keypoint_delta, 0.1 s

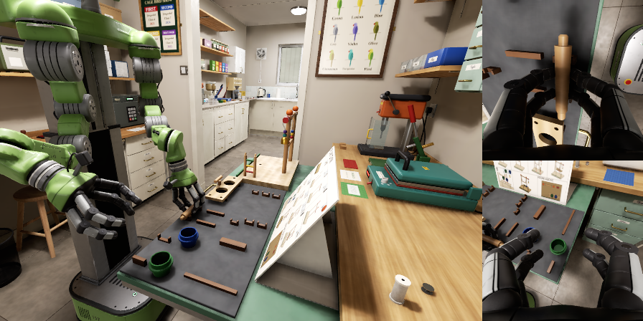R -251 279 415, 82 57 4, 4 0 -100, 66, tips 18 -41 146, 18 41 147, -18 41 147, -18 -41 147. L -167 426 691, 26 96 -10, -90 28 35, 16, tips 18 15 146, 18 -17 146, -18 -16 145, -18 16 146. Base. Camera 462, 1 33 94, 100 -3 0

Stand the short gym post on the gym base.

R500500500500500495500500504t500500500i500500500m500501500r500499500 L497488502514497494487505504t500486494i500520491m500519492r500480492 B500500500
